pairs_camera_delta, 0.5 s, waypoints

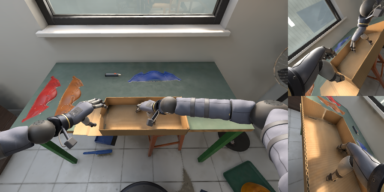R 9 116 720, -2 63 78, -77 -51 39, 96, tips 15 -11 123, 21 106 124, 4 104 125, -13 107 122, -28 104 102. L -205 89 599, 30 31 90, -47 87 -14, 78, tips 15 0 125, 21 -93 125, 4 -93 125, -12 -94 122, -28 -95 107. Base. Head 0 50. Camera 1421, 0 -64 -77

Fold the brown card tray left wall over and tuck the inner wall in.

R: position x=+4 y=+11 z=+10 rotation rx=-1.4 ry=+1.1 rz=-0.5 thumb thumb_x=+2 thumb_y=+3 thumb_z=+1 index index_x=+0 index_y=+1 index_z=+0 middle middle_x=+0 middle_y=+2 middle_z=+1 ring ring_x=+0 ring_y=+0 ring_z=+0 little little_x=+0 little_y=+0 little_z=+0 | L: position x=-103 y=+78 z=-37 rotation rx=-7.6 ry=+24.9 rz=+19.1 grip=+1 thumb thumb_x=-1 thumb_y=+0 thumb_z=+0 index index_x=+0 index_y=+0 index_z=+0 middle middle_x=+0 middle_y=+0 middle_z=+0 ring ring_x=+0 ring_y=+0 ring_z=+0 little little_x=+0 little_y=-1 little_z=+0 | base forward=+0 left=+0 turn_left=+0.0
